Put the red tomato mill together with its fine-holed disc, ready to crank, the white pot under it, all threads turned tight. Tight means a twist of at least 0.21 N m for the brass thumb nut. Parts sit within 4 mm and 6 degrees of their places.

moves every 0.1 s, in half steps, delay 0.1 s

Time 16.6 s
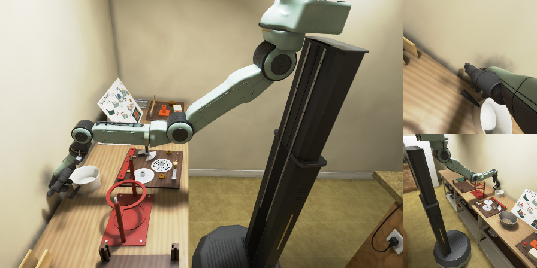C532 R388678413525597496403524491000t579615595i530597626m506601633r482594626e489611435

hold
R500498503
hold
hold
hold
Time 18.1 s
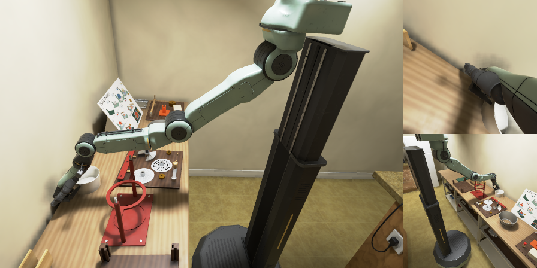C532 R390693414525597493403525497000t579615595i530597626m506601633r482594626e488610434

R512514498
R503504500
hold
hold
R500498500i500494498m500493497r501494497
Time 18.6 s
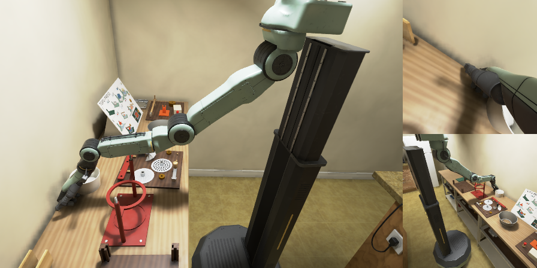C532 R392696414524597494403524497000t579615595i530597626m506601633r482594626e490612434

Ri499484492m500483491r501484491
Ri499485492m500483491r501484491
Ri499486491m500484490r501485490
Ri500488489m500487488r501488488
Ri500489489m500488488r500489488
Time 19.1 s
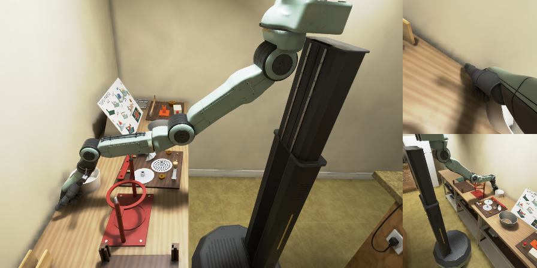C532 R392695414524597494403524497000t579615595i529577614m506579619r484573613e490612434

Ri500491488m500490487r500491487
Ri500493488m501492487r500492487
Ri500493488m501492486r500493487
Ri500493487m501492486r500497496
Ri500493487m500492485r500502505
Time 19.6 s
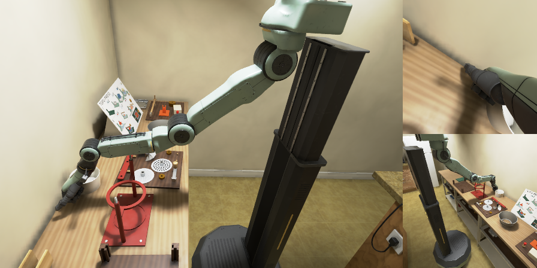C532 R392696413524597494403524497000t579615595i529564594m507564598r484561594e490612434

Ri500495489m499494488r500502504
Ri501500500m499500500r500500499
Rt498501500i501500500m500501500r500499499
Rt496502500i500500499m500500499r500499498
Rt495502499i499500498m500500498r500499498
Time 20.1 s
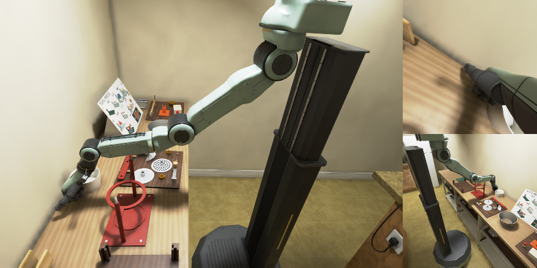C532 R392696413524597494403524497000t578615595i530560587m506560589r484562597e490612434

Rt495502499i499500498m500500498
Rt496502499i500500498m500500498r500499497
Rt495502499i500499497m500499497
Rt495502499i500500497m500500497r500499497
Ri500500497m500500497
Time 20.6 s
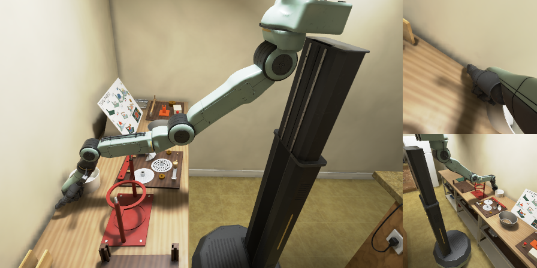C532 R392696413524597494403524497000t570619593i529559584m506559585r484561593e490612434

R500498503507498499500t498501500i500500497m500500497r500499497
R501496504516498500500t498500500m500500497
R501492504524496501500t499500500i500500497m500500497r500499497
R501486507528492500500m500500497
R501468507527492501500i501500498m500500497
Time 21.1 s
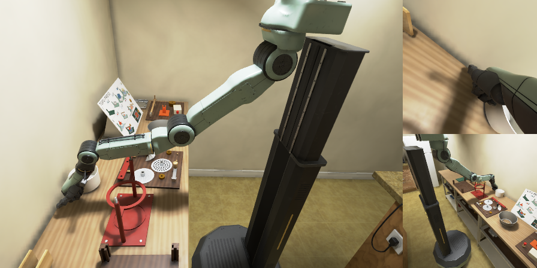C532 R392694416524596510403525498000t567619593i529558581m506559581r484559589e489611431

R502450509520496502500i501500498m500500497r500499497
R507430505511498501500i500500498
R511418501i500500498m500500497
R517410502i500500498r500499497
R524406501i500500498m500500497
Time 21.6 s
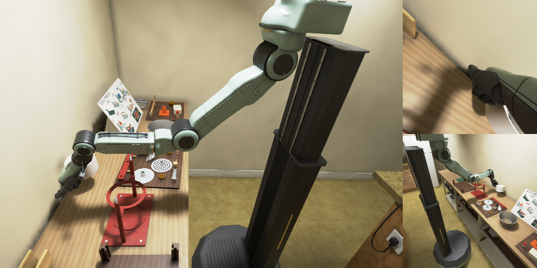C532 R394675417523596519403523498000t567619593i529556578m506558578r484558587e495616430

R528402500i500500498
R531402500i500500498m500500497r500500497
R530406502i500500498
R527412501i500500498
R523430499i500500498m500501497r500500498
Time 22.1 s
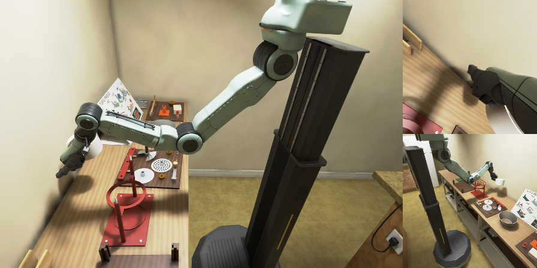C532 R402649418522596519403523498000t567619593i529555576m506557576r484558584e497618430

R514452499i500500498r500500498
R507472499i500500498r500500498
Ri501501498m500501497r500500498
Ri501501498r500500498
Ri501501498r500500498
